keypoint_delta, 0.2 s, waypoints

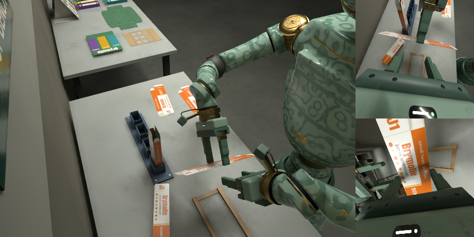R 105 620 479, 16 71 -68, -40 68 61, 77. L 142 587 393, -43 66 61, 89 21 40, 55. Base. Camera 847, -1 68 73, 100 2 0

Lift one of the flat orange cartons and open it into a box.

R500500500499501501500496492 L492510514500500499500500499
